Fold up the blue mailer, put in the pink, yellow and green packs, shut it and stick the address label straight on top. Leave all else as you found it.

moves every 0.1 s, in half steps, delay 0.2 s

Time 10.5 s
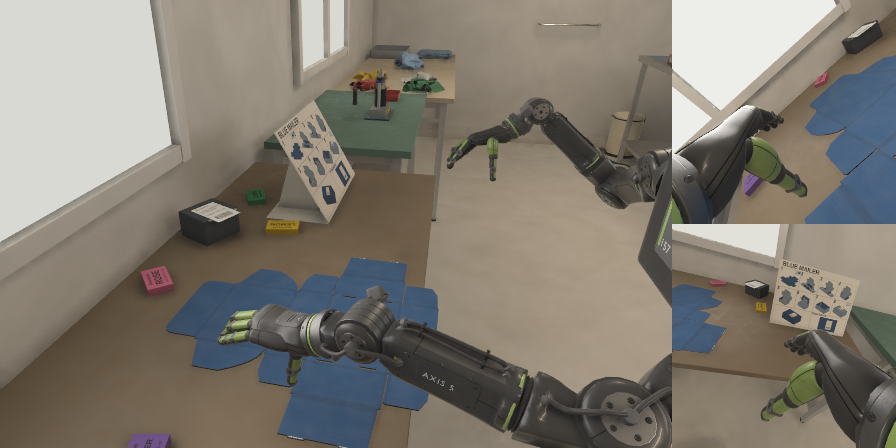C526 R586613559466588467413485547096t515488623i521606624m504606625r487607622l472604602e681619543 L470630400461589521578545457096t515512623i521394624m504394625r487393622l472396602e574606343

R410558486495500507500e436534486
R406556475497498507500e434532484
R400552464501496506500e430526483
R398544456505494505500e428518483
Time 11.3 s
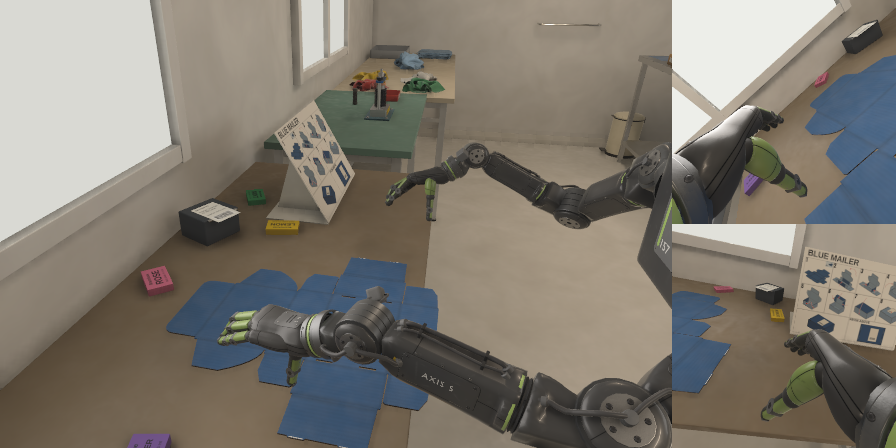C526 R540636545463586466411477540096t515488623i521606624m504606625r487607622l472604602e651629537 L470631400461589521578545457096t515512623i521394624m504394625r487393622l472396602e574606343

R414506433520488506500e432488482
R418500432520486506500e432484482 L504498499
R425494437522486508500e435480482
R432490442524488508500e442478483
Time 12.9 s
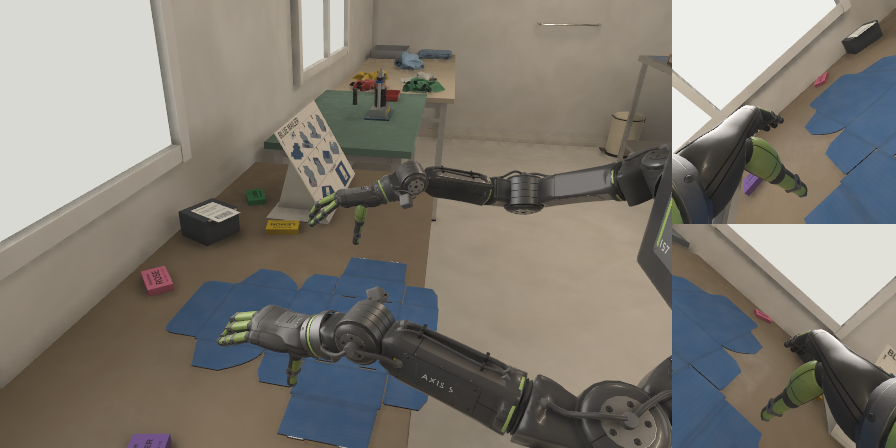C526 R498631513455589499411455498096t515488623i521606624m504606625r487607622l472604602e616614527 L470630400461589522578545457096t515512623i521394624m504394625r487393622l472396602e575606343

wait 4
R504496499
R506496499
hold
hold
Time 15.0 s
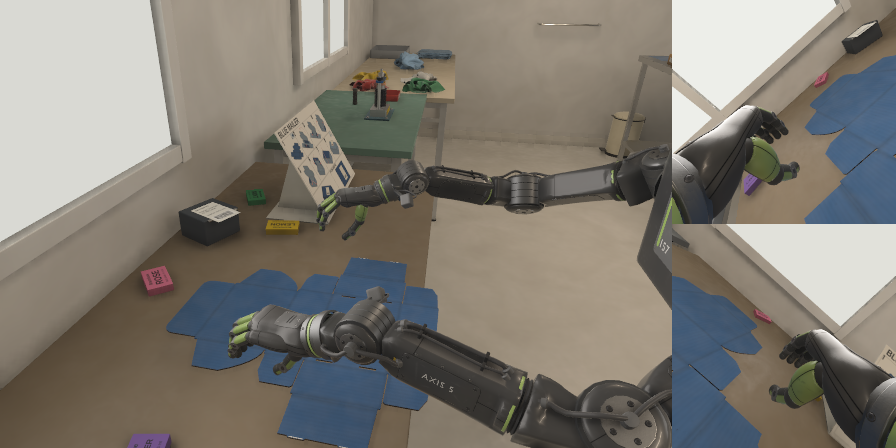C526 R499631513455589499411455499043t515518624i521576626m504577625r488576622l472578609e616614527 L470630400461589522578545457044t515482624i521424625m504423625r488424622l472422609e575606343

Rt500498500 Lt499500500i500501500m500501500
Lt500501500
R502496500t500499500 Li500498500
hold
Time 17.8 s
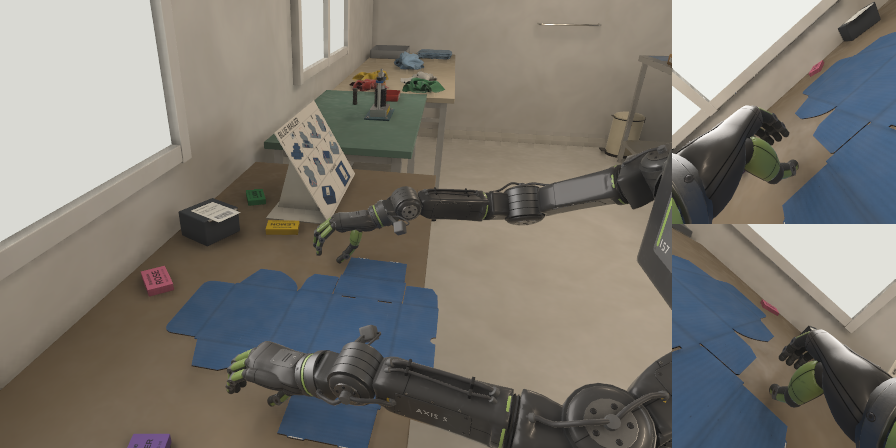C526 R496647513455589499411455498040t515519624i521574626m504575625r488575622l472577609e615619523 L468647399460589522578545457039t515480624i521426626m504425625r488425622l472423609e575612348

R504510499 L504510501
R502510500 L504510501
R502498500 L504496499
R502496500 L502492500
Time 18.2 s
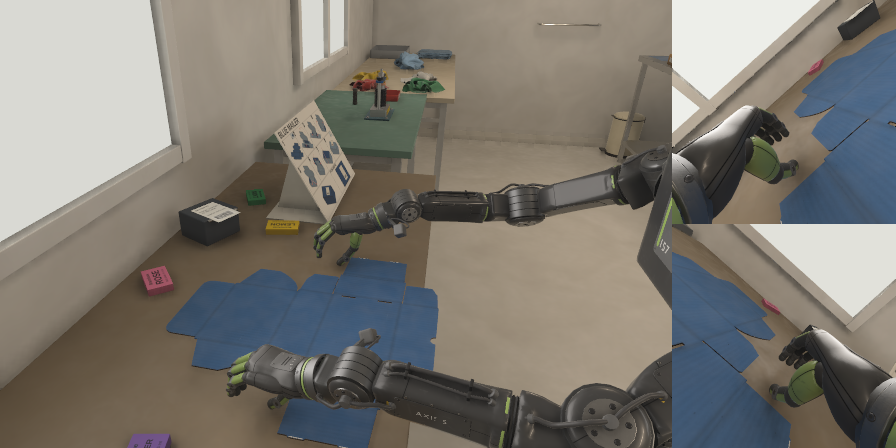C526 R496649512455589499411455499040t515520624i521574626m504575625r488575622l472577609e615620522 L468649399460589522578545457039t515480624i521426626m504425625r488425622l472423609e575613348

Rt500498500
hold
hold
hold
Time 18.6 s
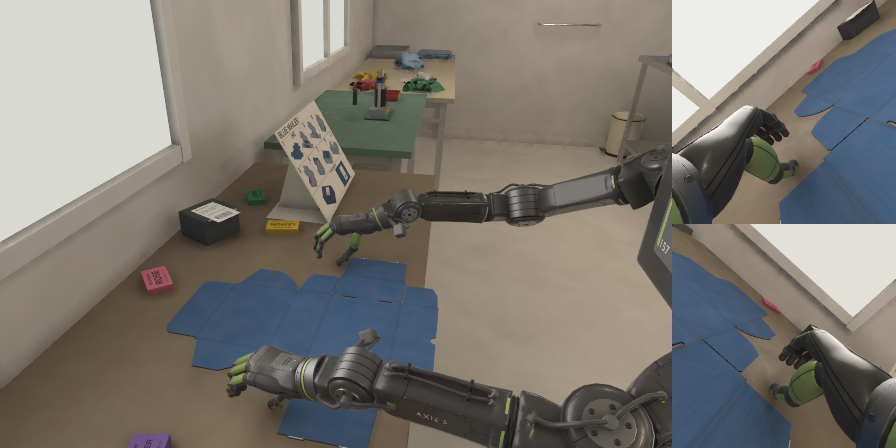C526 R496648512455589499411455498040t515519624i521574626m504575625r488575622l472577609e615620522 L468649399460589522578545457039t515480624i521426626m504425625r488425622l472423609e575612348

hold
R502502500 L504500499
R502506500 L504506499
R502510500 L502510500
R502496500 L502494502
L502490502
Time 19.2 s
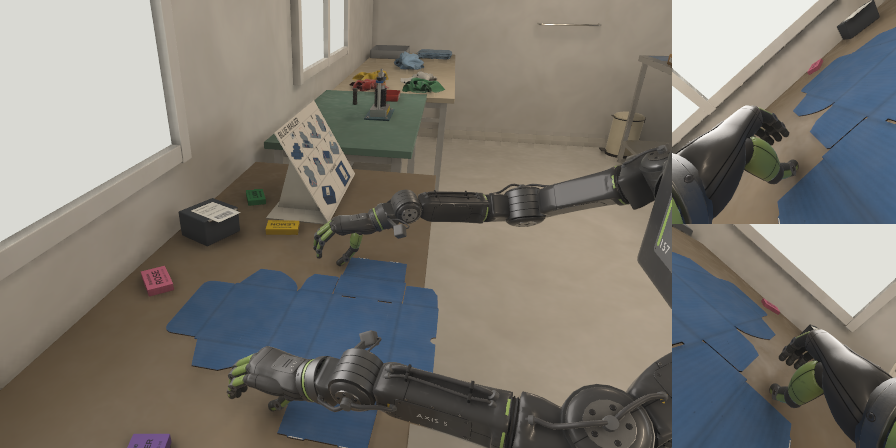C526 R496649512454589499411454499039t515520624i521574626m504575625r488575622l472577609e615620522 L468650399460589522578546457039t515480624i521426626m504425625r488425622l472423609e575613349

hold
hold
hold
hold
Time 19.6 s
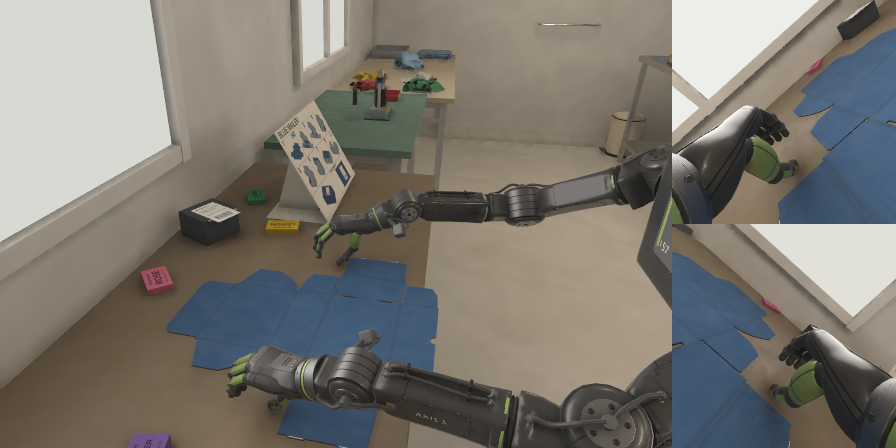C526 R496648513455589499411455498040t515519624i521574626m504575625r488575622l472577609e615620522 L468649399460589522578545457039t515480624i521426626m504425625r488425622l472423609e575613348

L502500500
L502504500
L504508499
L504510499
L504496499
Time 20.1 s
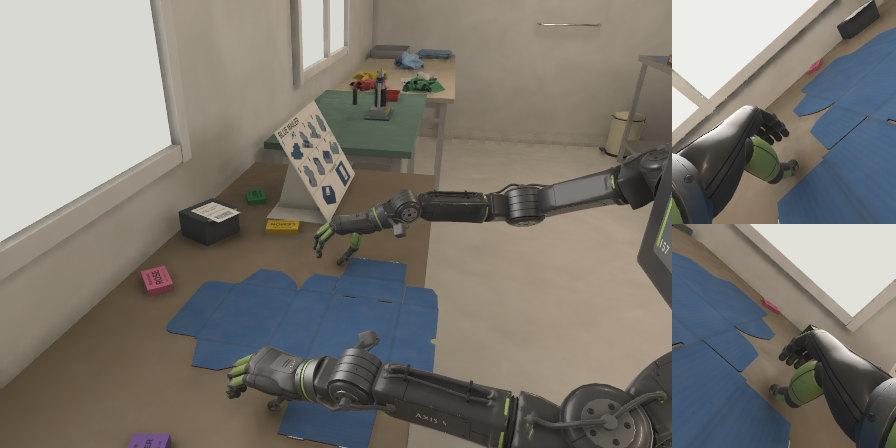C526 R496648513455589499411455499040t515519624i521574626m504575625r488575622l472577609e615620522 L468650399460589522578546457038t515479624i521426626m504425625r488425622l472423609e575613349

Lt500502501
hold
hold
Lt500501500
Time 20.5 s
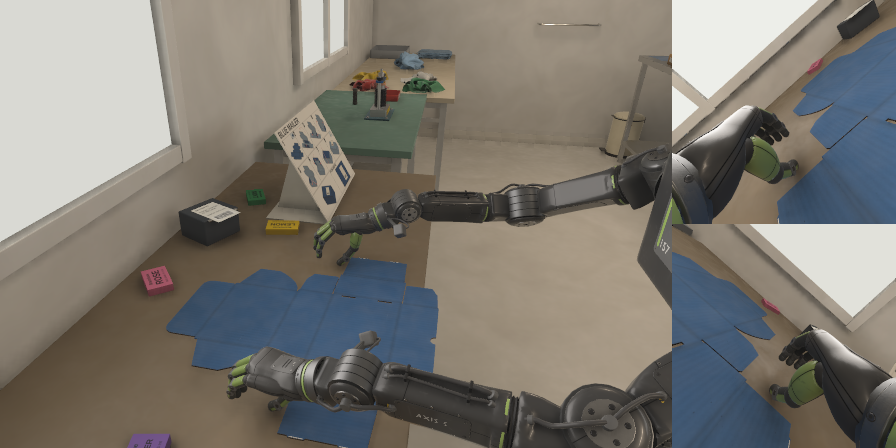C526 R496648513455589499411455498040t515519624i521574626m504575625r488575622l472577609e615620522 L468650399460589522578545457039t515480624i521426626m504425625r488425622l472423609e575613349

hold
R504498499
R510502498 L510502498
R519506494 L520504496
R527506493500498500500t500499500 L529504494t500502500
R529504490 L535504491500498500500t500504500
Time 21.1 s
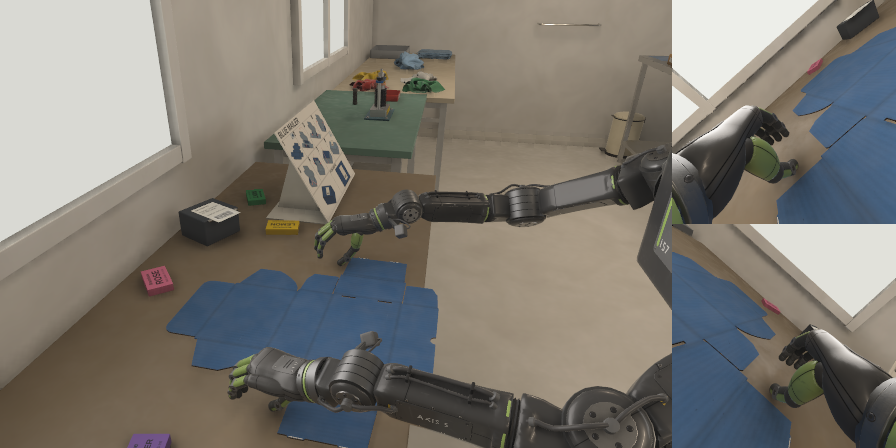C526 R498649512454589499411454499038t515521624i521574626m504575625r488575622l472577609e617621523 L470650398460589522578546457037t515478624i521426626m504425625r488425622l472423609e577614347

R529502490t500496501 L539502489t500505501
R531502490500498500500t500495501 L541502488500498500500t499506501
R535502489500496500500 L544504488500498500500t499507501
R537504489t500494501 L548504485500496498500
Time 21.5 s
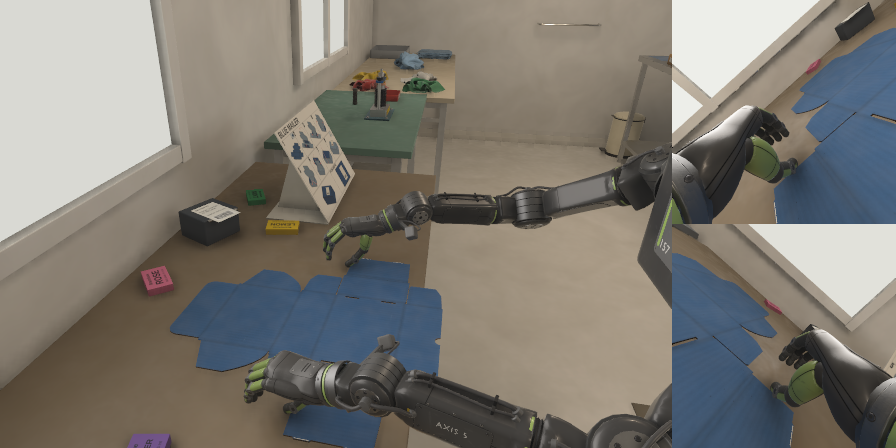C526 R503649510454589499411454497037t515522624i521574626m504575625r488575622l472577609e622624526 L477650396459589521578546458037t515478624i521426626m504425625r488425622l472423609e581617339

R536504487500496498500t500493501 L548504485t500508501
R536504487 L548504485500498500500
R534504487t500493501 L546504485500498500500t500509501
R531504490500498500500t500492501 L542504488500496498500
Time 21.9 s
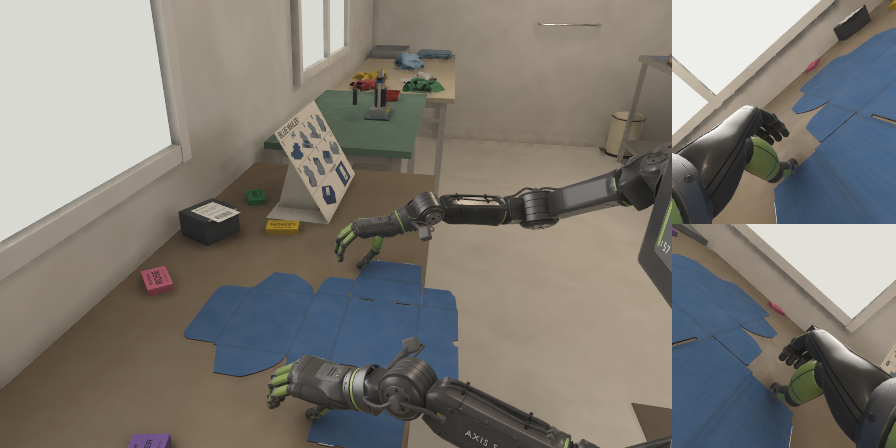C526 R511649508454589498411454495038t515522624i521574626m504575625r488575622l472577609e628626529 L487650394459589521579546460038t515478624i521426626m504425625r488425622l472423609e588621331

R525504491500496500500 L535506489t500509501
R521506494 L527506493
R513506495t501492500 L515506495
Lt501509500
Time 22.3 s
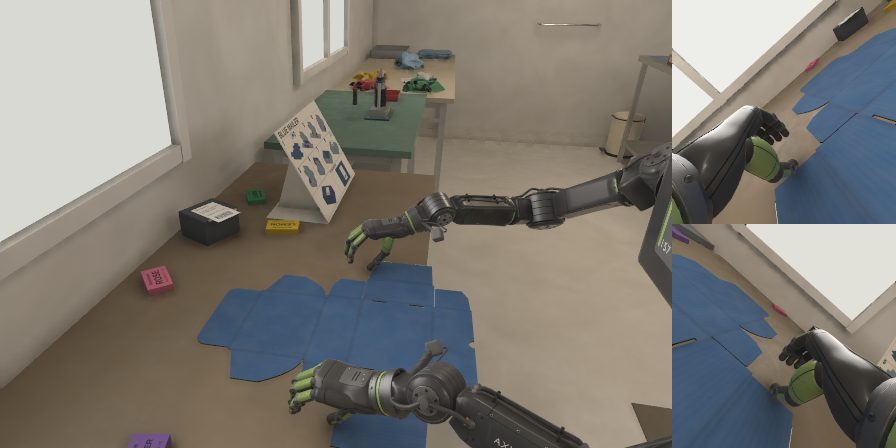C526 R516649506454589497411454494039t515521625i521574626m504575625r488575622l472577609e632627531 L494650391459589520580546461038t515479624i521426626m504425625r488425622l472423609e593624326

hold
Lt501510500
R502502500t501486500i500506500m500506500r500506500l500506500 L502502500t501516500i500494500m500494500r500494500l500494500
R492480501t501479499i500511500m500511500r500511500l500510500 L492480501t501530498i500482500m500483500r500485500l501487500
R490456500500496500500t501478499 L487460507500502498500t501544493i500472499m500473500r500473500l500480496
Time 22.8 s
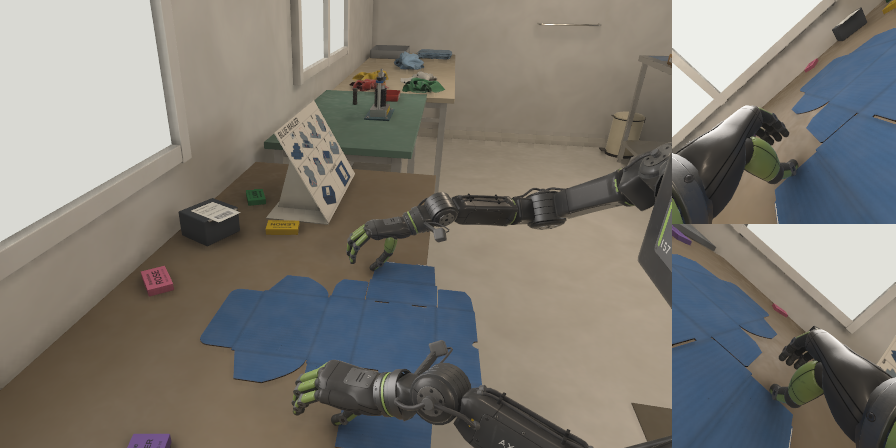C526 R516649506454589497411454494040t515519624i521575626m504575625r488575622l472577609e632627531 L494650391459589520580546461040t515481624i521426626m504425625r488425622l472423609e593623326

R525456481496480509500t500488499 L511464528493518495500t501538490i500476498m500477500r500479500l501484495
R571472466491464518500t499504501l500501500 L542478551486536490500t500511497i500487498m500485499r500488499l500487494
R589484463490460520500t499509501 L554486557484540491500t499493503r500493499
R580486462492462520500t500509501 L548488552486536490500t500488506m500498500
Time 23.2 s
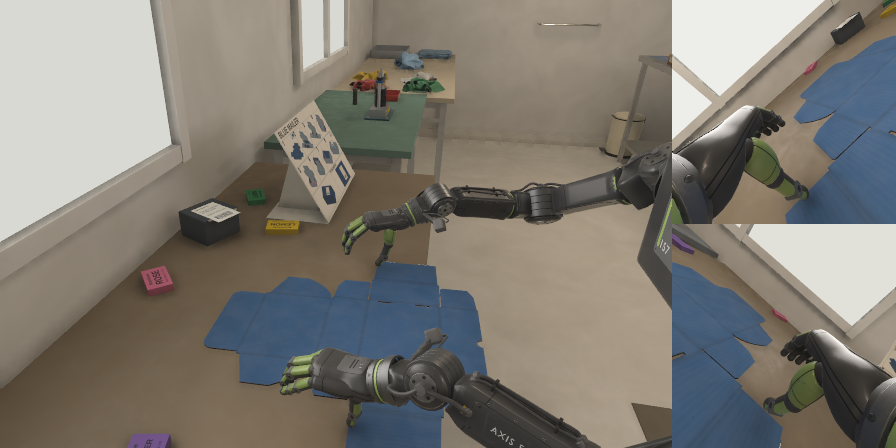C526 R518642503452587491414451486072t516498623i521585626m504585625r488585622l472587609e637622537 L495645395464591520578541452096t517525617i521396624m504397625r487399622l473401605e589618326

R569490465493464516500e542432549 L541494545488532490500t499492503
R552494476492472512500t500502500e529440537 L533496534490526492500
R542494484494480509500 L528496527493522493500t499498501
R541494480496482509500 L525494526493520493500
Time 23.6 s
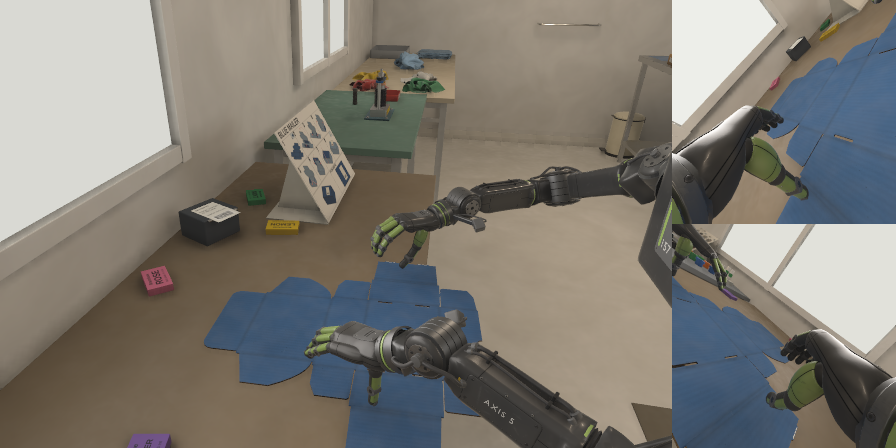C526 R534639495446579472428439467062t515508625i521585626m504585625r488586622l472587609e648611546 L505643406475595518565530430096t516514622i521394624m504394625r487393621l472397603e585613328

R541490480496480511500 L525494526493520495500
R547498477494478511500 L531494533491522494500
R565518469492472514500 L543494547488532490500
R576542471494474513500 L554492559483542487500
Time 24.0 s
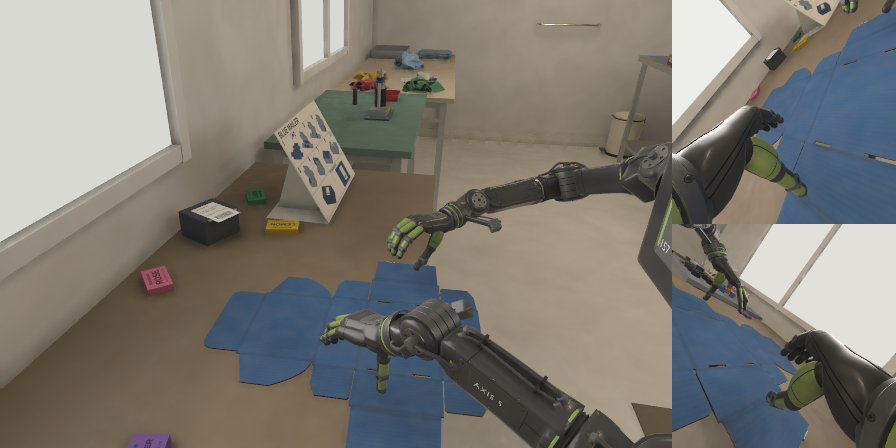C526 R543638491445574461438433459062t515508625i521585626m504585625r488586622l472587609e655619544 L511643412482597516554523419096t515512623i521394624m504394625r487393621l472397603e582612331

R567568479498484509500 L559494564481546487500
R547572477499494504500 L554506561483542487500e470484557
R517544462t501496500 L541540543488532490500
R496510446 L525558526493520493500
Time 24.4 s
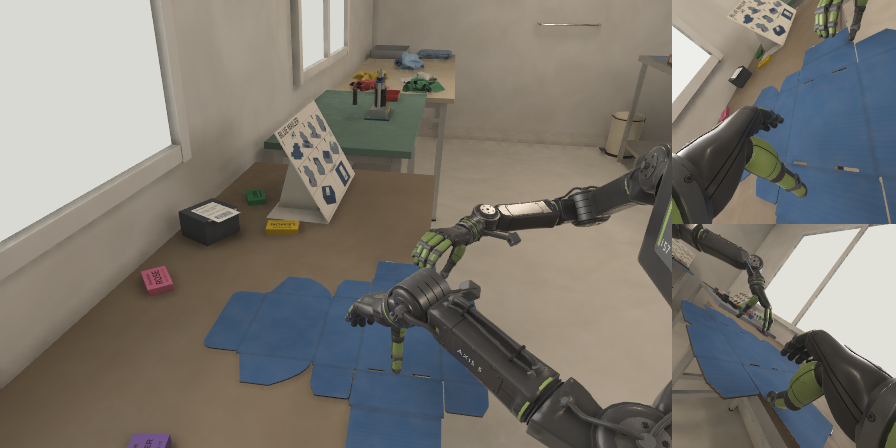C526 R557648485446568450450427454057t514514624i521585626m504585625r488586622l472587609e667633536 L522642425495600507528508404096t515512623i521394624m504394625r487393621l472397603e576608342

R489490441 L512548510
R492490449e474494505 L504530501500502500500
R499494472 L502524498
R503488493 L502522498
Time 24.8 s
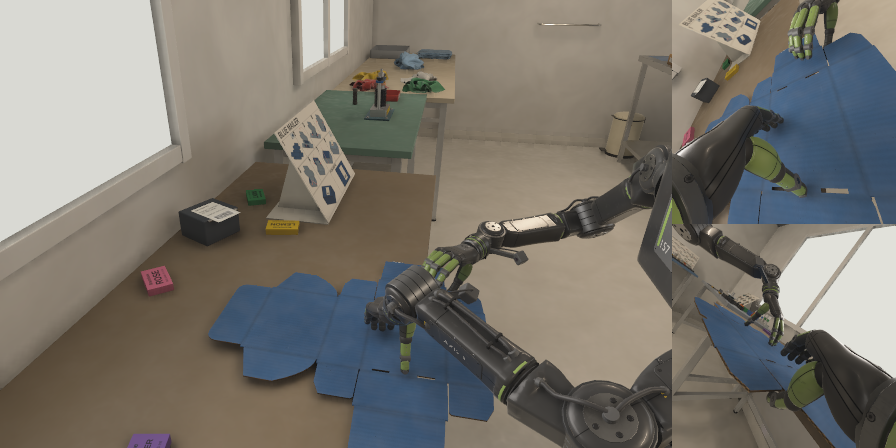C526 R556652475447568450450427454062t515508624i521585626m504585625r488586622l472587609e663634535 L527652430500600503516503401096t515512623i521394624m504394625r487393621l472397603e575612347

R501468504 L502522498
R499456504502500498500t501501500 Lm500498501
R495458497503504495500e479442541 L501522496t501497501
R493464485505508495500e464422547 Lt501496501
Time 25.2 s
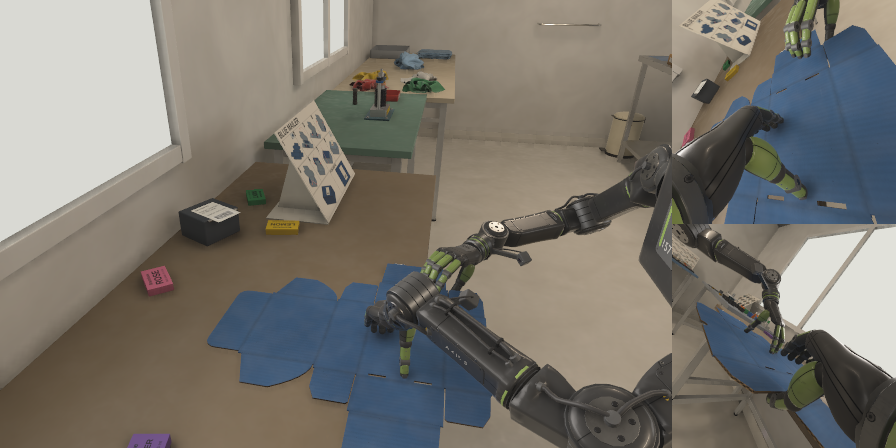C526 R557647473446568450450427453064t516507624i521585626m504585625r488586622l472587609e662630538 L527653430499600504516504401096t515515622i521394624m504395625r487393621l472397603e576612347

R493466483505508495500t499505500e455402551
R496470480t500507501 Lt501495502m500496501
R496480478501504496500t500508501
R498490488501504496500t501508501
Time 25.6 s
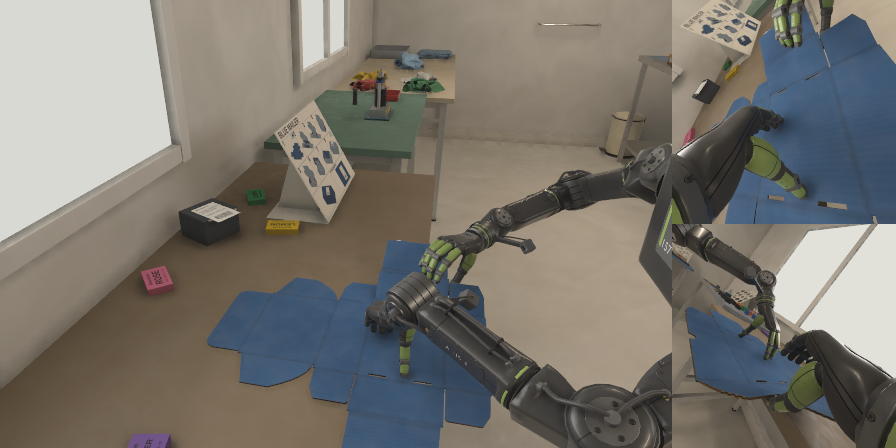C526 R556640471447572455445430454067t515504624i521585626m504585625r488586622l472587609e653612547 L527653430498600504516504401096t515514622i521394624m504395625r487393621l472397603e576612347

R496494499503508495500t503509500 Lt500494501m499495500
R495492495503506495500t503509500
R494492491503504495500t503509500
R496492489504504497500t503510500 Lt501493502
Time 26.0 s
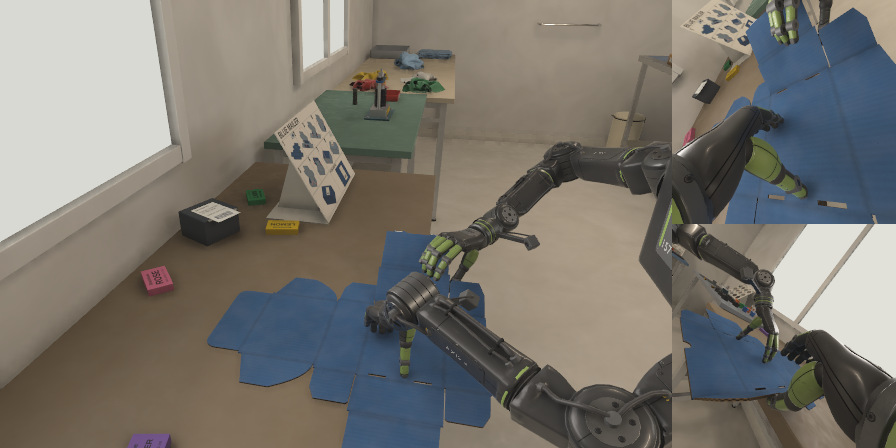C526 R555638469446573458442432455065t514505624i521585626m504585625r488586622l472587609e645597550 L527653430498600504516504401096t515514622i521394624m504395625r487393621l472397603e576612347

R495492487504504497500 Lm499496500
R495490487501504496500
R492490477503506495500t504511500 Lt500493502
R486494458506512491500 Lm499496500
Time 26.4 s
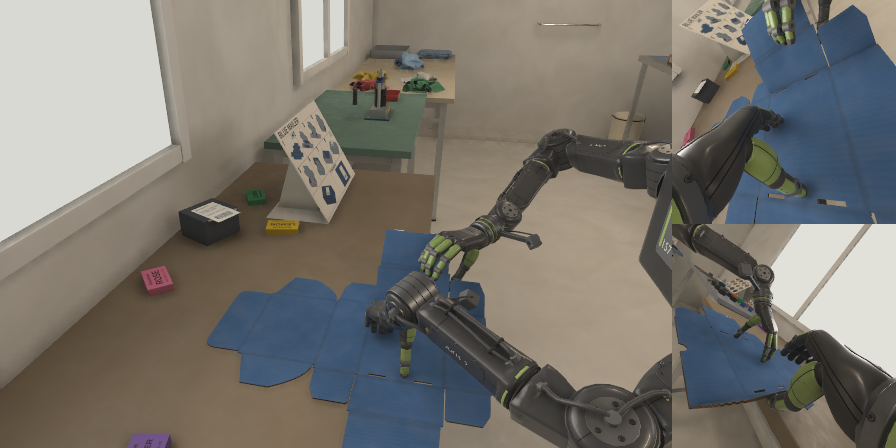C526 R554637467447575462439434456065t514506624i521585626m504585625r488586622l472587609e641591550 L527653430498600503516504401096t515514622i521394624m504394625r487393621l472397603e576612347

R483502444508516486500t505512500 Lt500492503
R483518440509518484500t506513500
R484532446508516486500t508513500e408470444 Lt506491503e503508504
R486536458504512491500e420470444 Lt508491504m502499501
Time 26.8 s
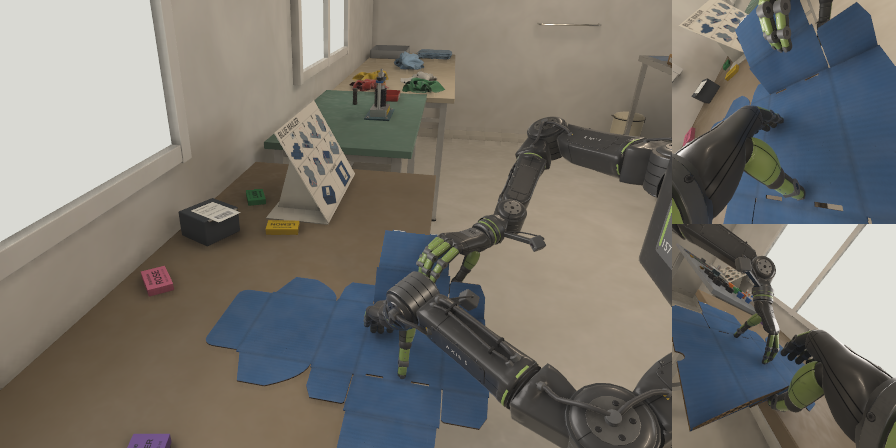C526 R552636460449581470430441460064t511507624i521585626m504585625r488586622l472587609e626582544 L526653430498600503516504401096t510514622i521394624m502392625r487393621l472397603e576612347

R493532475503508493500t503504500e442476452 Lt510491504m503500501
R497526486t502500500e471502475 Lm503501501
R500520492500502500500t501498500e491522494 Lt511491503m502502501
R502510498t500495500e498516498 Lt511491503m502503501
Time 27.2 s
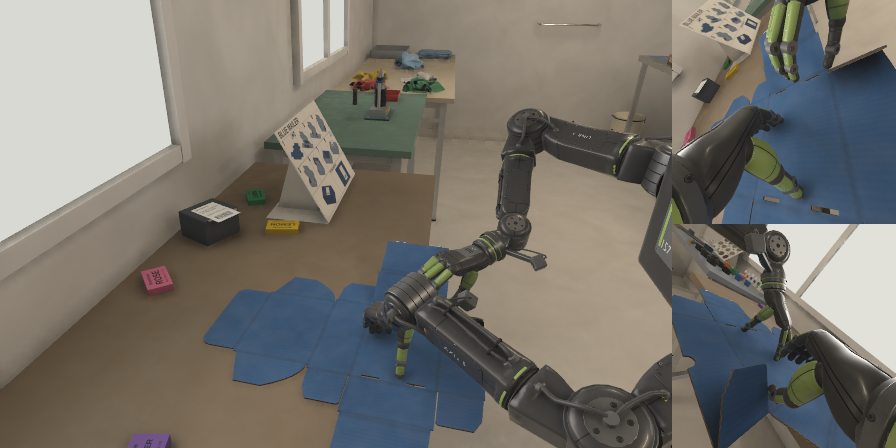C526 R550643453452585477423447463052t518518624i521585626m504585625r488586622l472587609e613578535 L526653430498600503516504401096t510513622i521394624m503390625r487393621l472397603e576612347

Rt499493500 Lt512490503m502504501
Rt498492500
Rt497492500 Lt512489503m502505501
Rt497492500 Lt512489503
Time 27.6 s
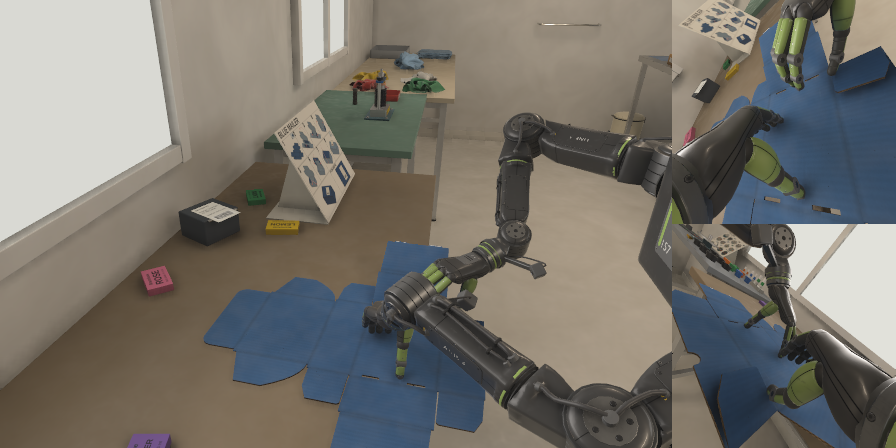C526 R550645452452585478423447464055t518515624i521585626m504585625r488586622l472587609e613580535 L526653430498600503516503401096t512514622i521394624m504390625r487393621l472397603e575612347

Rt498493500 Lt512488504m502506502
Rt498493500 Lm501507502
Lt511488503
R502500500t498493500 Lt511488503m501508502
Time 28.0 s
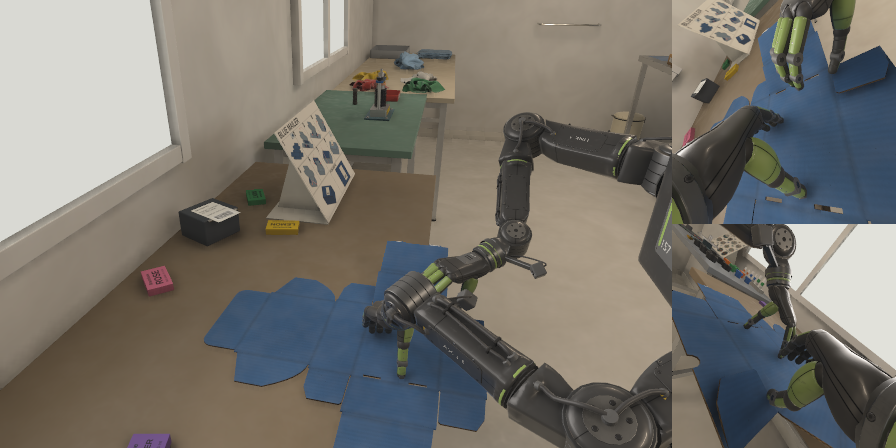C526 R550645452452585478423447464060t516511624i521585626m504585625r488586622l472587609e613580535 L526653430498600503515503401096t515513623i521394624m504391625r487393621l472397603e575612347

R512482490500502500500t498493500e484468483
R527460479498506502500t498493500e459406447 Lm501509502
R530450507496498509500e499420486 Lm501509502
R525454548493486516500e581498572 Lt509487503
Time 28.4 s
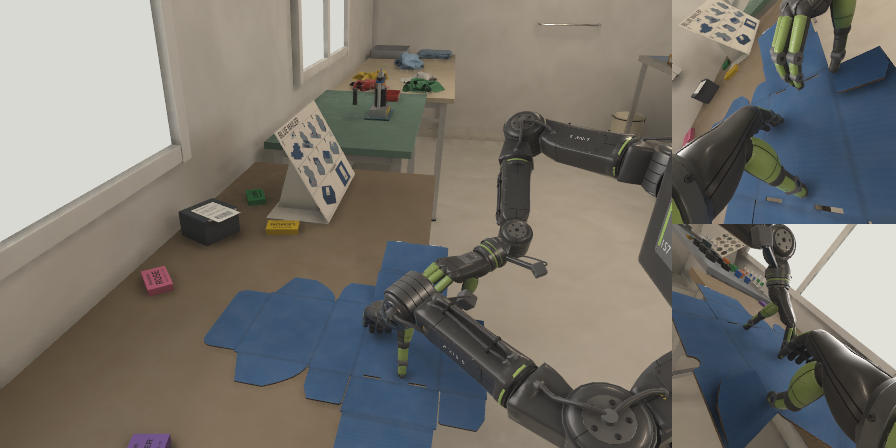C526 R551643451452585478423447465065t514505624i521585626m504585625r488586622l472587609e609570530 L526653430498600503515503401096t516513623i521394624m504391625r487393621l472397603e575612347

R525470577491478516500t501503500e631556610 Lt509488503
R519482588490476514500t501504500e645568597 Lt508489502m501509501
R497478580495476507500t501504500 Lt508490502
R469468563502476500500t501503500 Lt507491502
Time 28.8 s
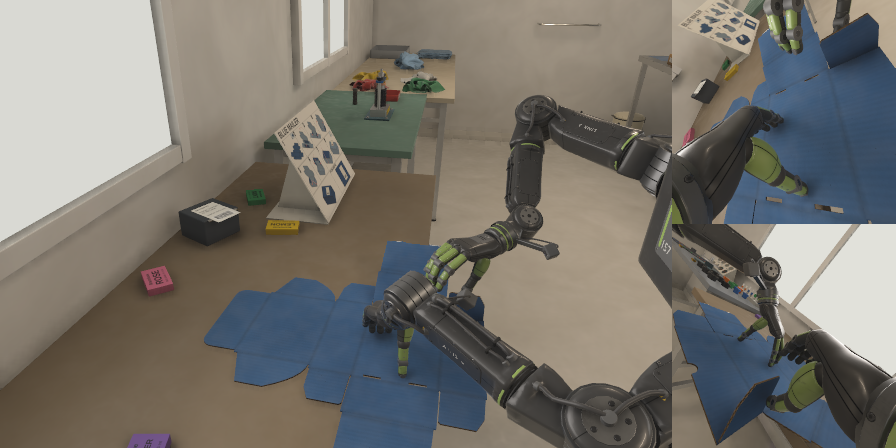C526 R557634463446577466434436460065t514505624i521585626m504585625r488586622l472587609e632576547 L526653430498600503515503401096t517512623i521394624m504393625r487393621l472397603e575612347

R455470543504482497500 Lm501507502
R457482529502492498500 Lt506492502
R459488522502496498500 Lt505494501
R453488521 Lt505495501
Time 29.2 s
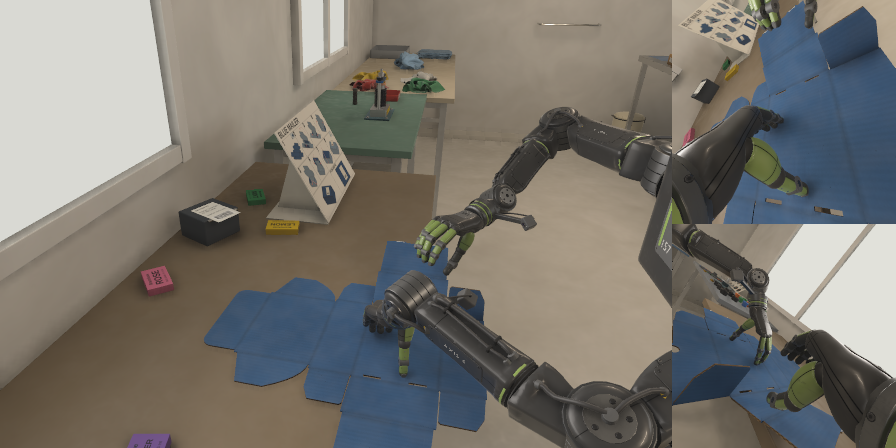C526 R551629473451578461439438451062t515508624i521585626m504585625r488586622l472587609e641583551 L526653430498600503515503401096t517512623i521394624m504395625r487393621l472397603e575612347

R440490526500498500500 Lt505496500
R428496530 Lt504496500m501505501
R429512534e467550476 Lt506497500
R444526535e473544477 Lt504496501m501504502
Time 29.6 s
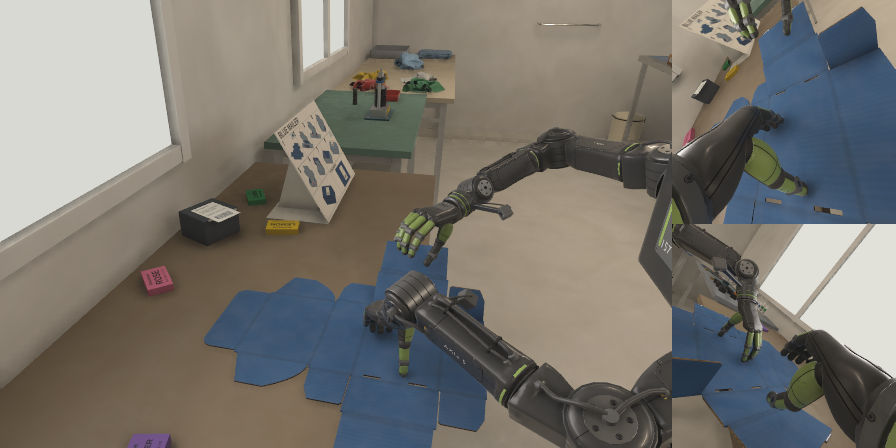C526 R539628479453579461439439449062t515508624i521585626m504585625r488586622l472587609e638598548 L526653430498600503515504401096t517512622i521394624m504395625r487393621l472397603e576612347

R473538531 Lt502496501
R499544527
R506544521 Lm501503501
R503544516 Lm501503501
